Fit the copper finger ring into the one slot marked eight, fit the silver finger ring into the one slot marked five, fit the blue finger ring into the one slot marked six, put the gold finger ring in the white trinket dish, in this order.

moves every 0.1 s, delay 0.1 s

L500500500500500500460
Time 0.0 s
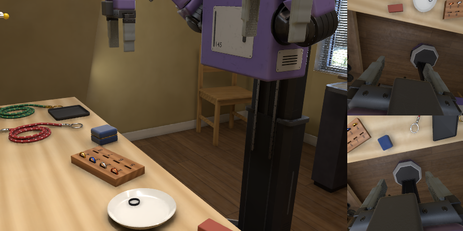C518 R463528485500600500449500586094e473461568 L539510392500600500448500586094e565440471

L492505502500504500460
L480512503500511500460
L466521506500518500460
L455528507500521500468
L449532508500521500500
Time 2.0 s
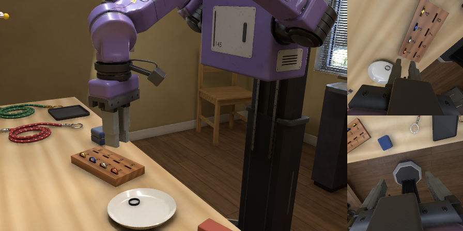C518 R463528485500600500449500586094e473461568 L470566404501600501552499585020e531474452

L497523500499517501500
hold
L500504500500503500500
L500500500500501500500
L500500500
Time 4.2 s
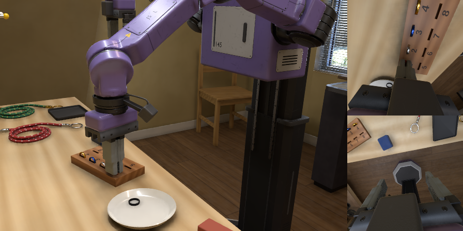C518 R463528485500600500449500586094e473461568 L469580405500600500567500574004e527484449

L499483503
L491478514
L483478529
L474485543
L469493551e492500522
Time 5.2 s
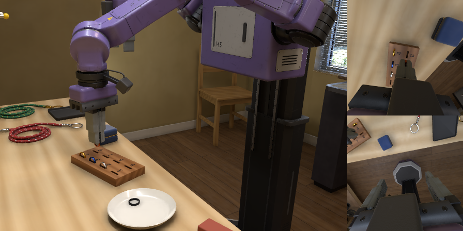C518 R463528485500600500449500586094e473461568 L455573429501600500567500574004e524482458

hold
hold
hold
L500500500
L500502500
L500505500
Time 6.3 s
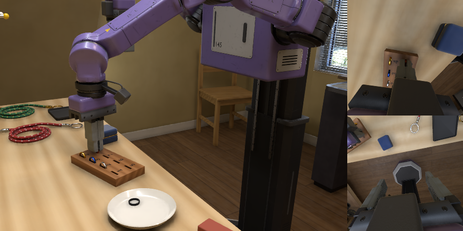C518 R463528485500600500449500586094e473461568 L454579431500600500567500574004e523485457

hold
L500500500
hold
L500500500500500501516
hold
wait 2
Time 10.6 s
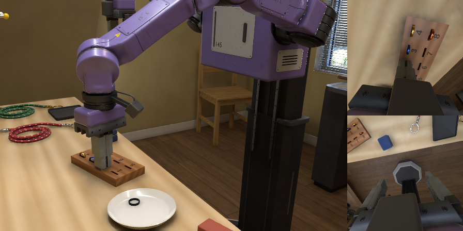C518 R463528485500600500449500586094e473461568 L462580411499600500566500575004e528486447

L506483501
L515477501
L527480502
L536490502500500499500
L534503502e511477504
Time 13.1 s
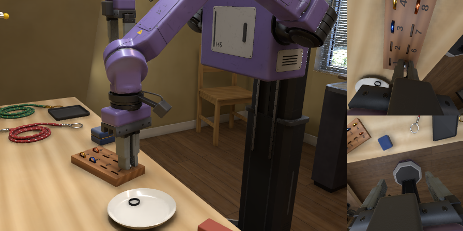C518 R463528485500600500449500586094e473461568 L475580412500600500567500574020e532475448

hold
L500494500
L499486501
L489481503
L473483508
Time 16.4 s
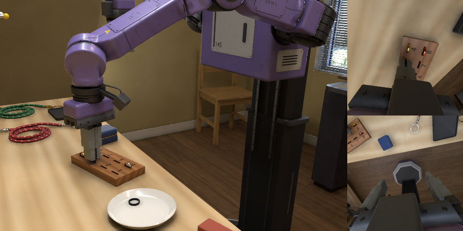C518 R463528485500600500449500586094e473461568 L455577417500600500566500575004e525489450

L532485502
L537496502
L529508502
L517513501
hold
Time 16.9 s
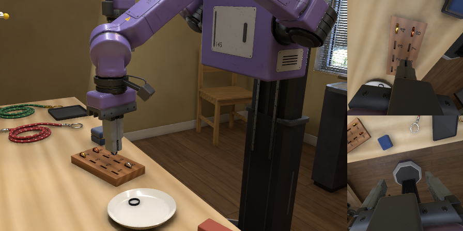C518 R463528485500600500449500586094e473461568 L467574418499600500566500575004e531475451

L501506500
hold
hold
hold
L500501500
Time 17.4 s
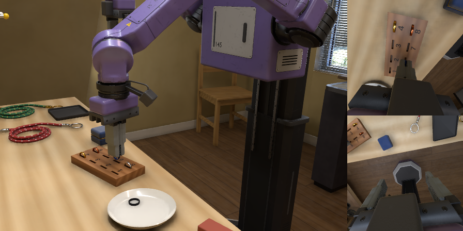C518 R463528485500600500449500586094e473461568 L468576418500600500566500575004e530475451

L500503500500501499500
L500505500
L501507500
L501508500
L500508500
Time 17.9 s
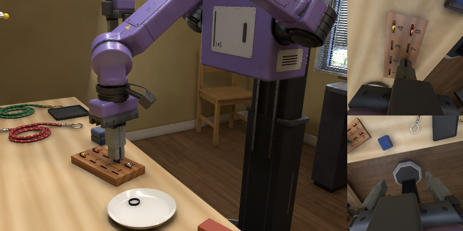C518 R463528485500600500449500586094e473461568 L468578418501600500567499574004e530477451

L500506500
hold
hold
hold
L500500500500500500516
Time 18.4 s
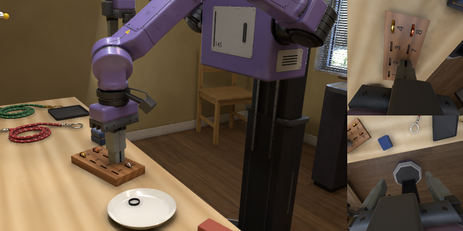C518 R463528485500600500449500586094e473461568 L468580418501600500567499574004e529478450

hold
hold
hold
L500498500
L500491500
L496484501
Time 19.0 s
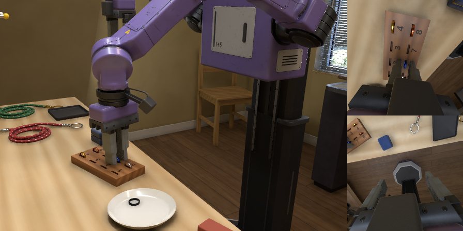C518 R463528485500600500449500586094e473461568 L468580418501600500567499574020e529478450

L481482506
L465485510
L454492514500499500500
L452498513
L462504511
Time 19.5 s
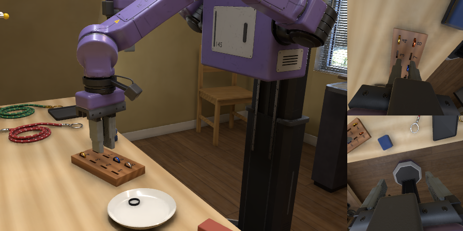C518 R463528485500600500449500586094e473461568 L461574420501600500567499574020e527482452

L475507507
L488506504
hold
hold
hold
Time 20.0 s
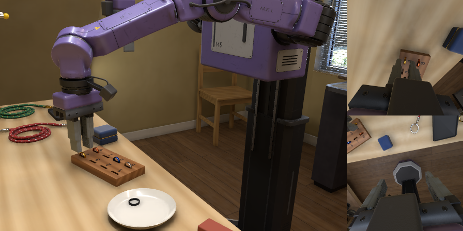C518 R463528485500600500449500586094e473461568 L448576424501600500566499575020e522495453

L500504500499500501500
L500507499
L500510500
L500510500
L500509500
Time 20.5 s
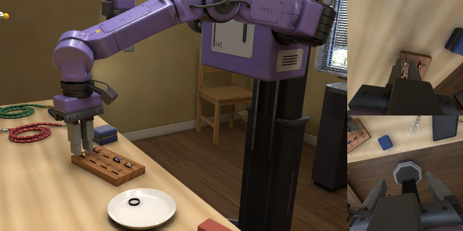C518 R463528485500600500449500586094e473461568 L448578424500600500566500575020e522496453

hold
L500502500
hold
L500500500500500500480
L500500500
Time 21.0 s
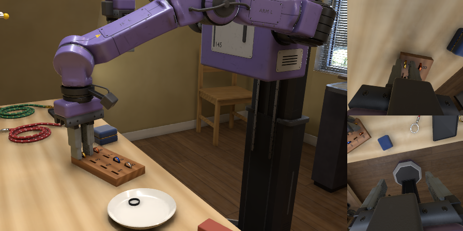C518 R463528485500600500449500586094e473461568 L448580424500600499566501575020e522497453

hold
hold
L500499500
L500492500
L501482498
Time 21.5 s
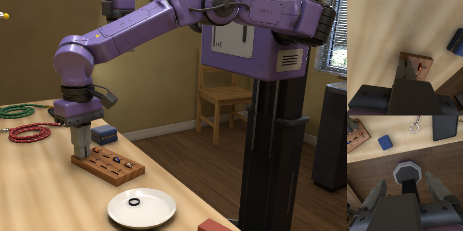C518 R463528485500600500449500586094e473461568 L448580424500600500566500575004e522497453

L508471490498500502500
L517466480497500503500e513456501
L528472466493500506500
L535482456491500508500
L540493449489500509500
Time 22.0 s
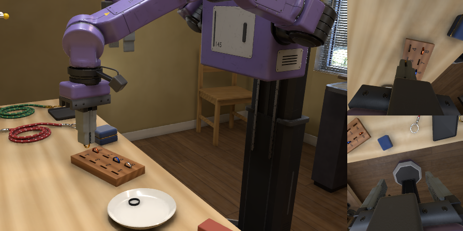C518 R463528485500600500449500586094e473461568 L454569416495600494566508575004e525484453

L541497447488500510500
L542499446488500510500
L541499447488500510500
L541500447488500510500
L541502448487500510500
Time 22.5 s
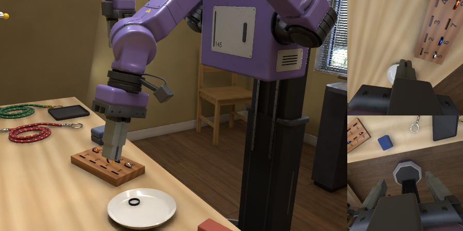C518 R463528485500600500449500586094e473461568 L471568393480595478563530571004e536469448

L539509451487500510500
L534516456487500510500
L523522469488499510500
L513523482489499510500
L505516493492500507500
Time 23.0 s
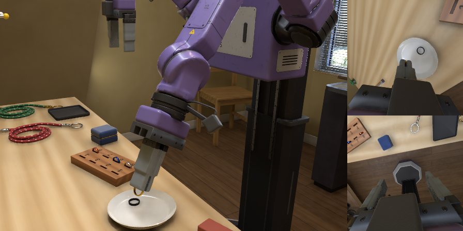C518 R463528485500600500449500586094e473461568 L485573374466586461557552564004e545466439

hold
L500501500498500501500
hold
hold
L501505503
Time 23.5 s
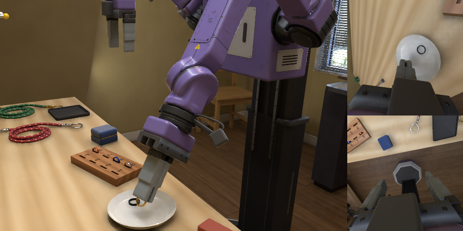C518 R463528485500600500449500586094e473461568 L486576373462581456554558561004e544468438

L502510505
L503513505
L501512503
L500509501
L500506500
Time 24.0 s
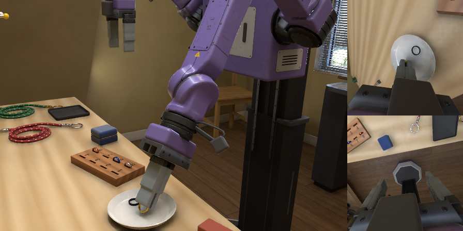C518 R463528485500600500449500586094e473461568 L487580374462582457554558561004e543470438

hold
hold
L500501500500500500514
L500501500500500500509
hold
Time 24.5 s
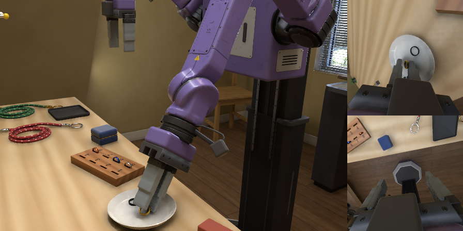C518 R463528485500600500449500586094e473461568 L487581374462581456554558561016e542471437

hold
L500498501
L504492504
L508483509
L513470514
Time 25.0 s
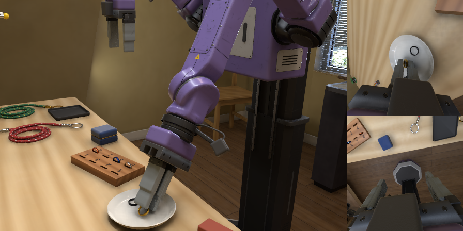C518 R463528485500600500449500586094e473461568 L487580375462581456554558561013e543470437

L517459518500500500537
L519450521
L521447522
L519451520
L516459516
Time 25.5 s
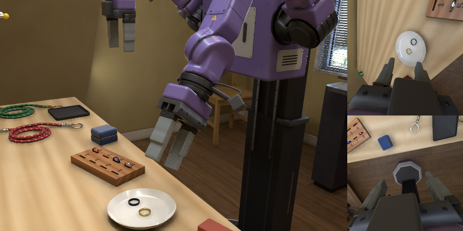C518 R463528485500600500449500586094e473461568 L494564382461581456554558561050e551455446

L510474510
L505487505
hold
hold
hold
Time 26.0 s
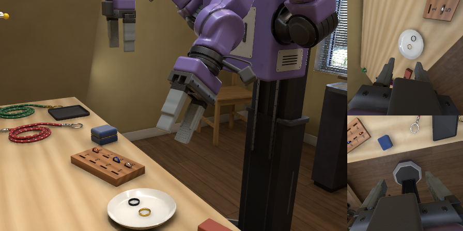C518 R463528485500600500449500586094e473461568 L498553387462581456554558561050e559447453

hold
L500500500
hold
hold
hold
hold
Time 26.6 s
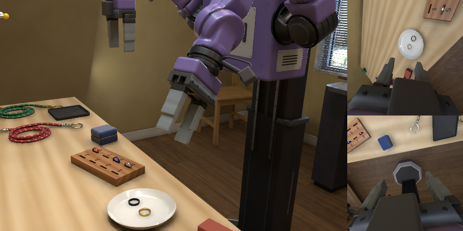C518 R463528485500600500449500586094e473461568 L498553386462581456554558561050e559447453

hold
hold
hold
hold
hold
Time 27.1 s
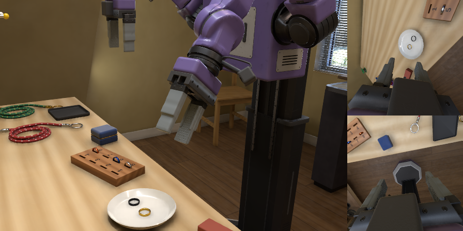C518 R463528485500600500449500586094e473461568 L498553386462581456554558561050e559447453

done
